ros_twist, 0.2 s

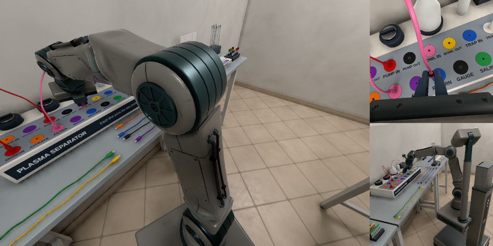R 576 235 141, 55 15 -82, 16 -98 -7, 11. Base. Camera -4 110 452, 64 -35 -69, -49 -87 0

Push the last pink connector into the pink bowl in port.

twist: {linear: {x: 0.176, y: 0.046, z: -0.029}, angular: {x: -0.11, y: -0.22, z: 0.19}}
gripper: {position: 0.000}
cmd_vel: {linear: {x: 0.000, y: 0.000}, angular: {z: 0.00}}
